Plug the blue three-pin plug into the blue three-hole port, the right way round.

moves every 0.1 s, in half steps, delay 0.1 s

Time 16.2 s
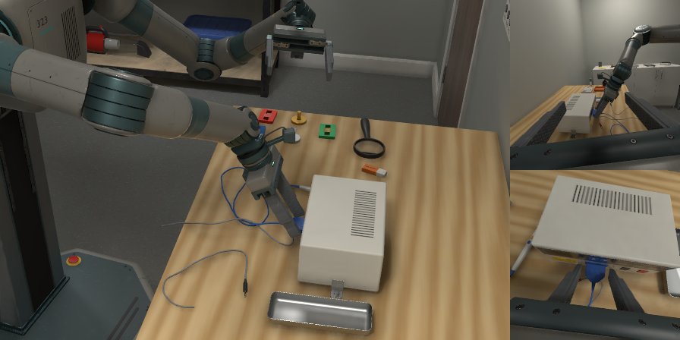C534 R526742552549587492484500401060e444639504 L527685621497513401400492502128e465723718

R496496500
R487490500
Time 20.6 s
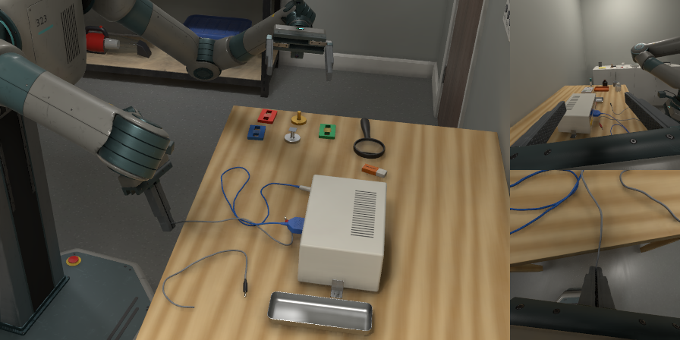C534 R452763573532593482452500412002e448665510 L527685621497513401400492502128e465723718

R470516518
R473514514
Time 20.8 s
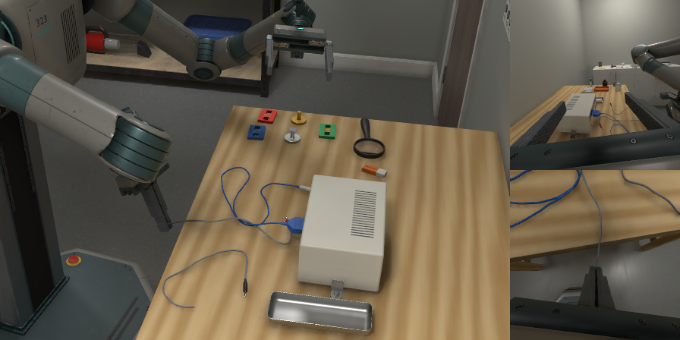C534 R450765575532593482452500412002e449667512 L527685621497513401400492502128e465723718

R479510512
hold
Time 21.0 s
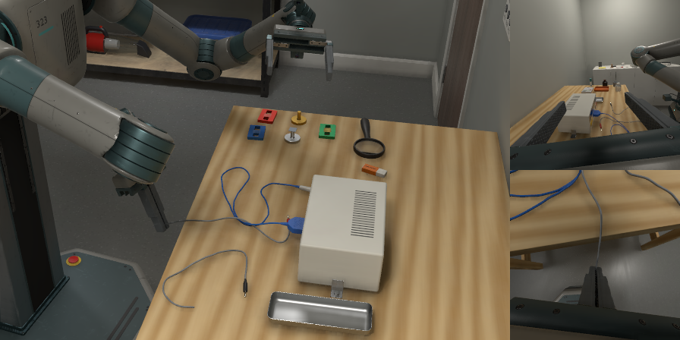C534 R448766576532593482452500412002e449669514 L527685621497513401400492502128e465723718

R491504504
hold
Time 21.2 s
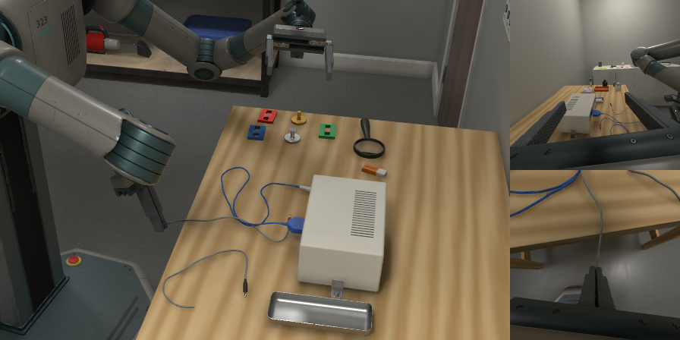C534 R447766577532593482452500412002e450671515 L527685621497513401400492502128e465723718

R496500500
hold
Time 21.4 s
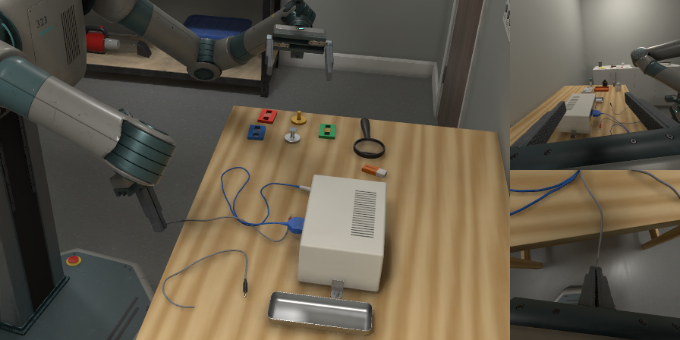C534 R447767577532593482452500412002e450671515 L527685621497513401400492502128e465723718

hold
hold
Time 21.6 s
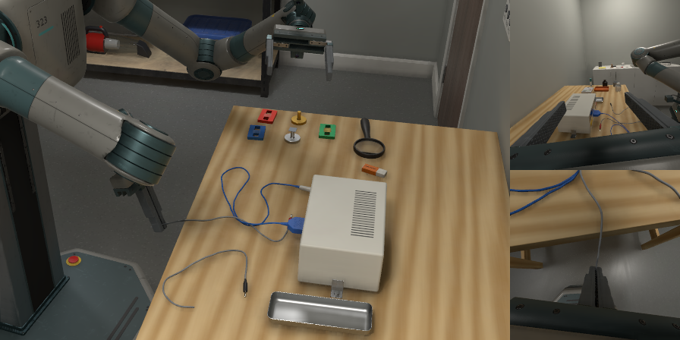C534 R447767577532593482452500412002e450671515 L527685621497513401400492502128e465723718

hold
R499498498500500500528
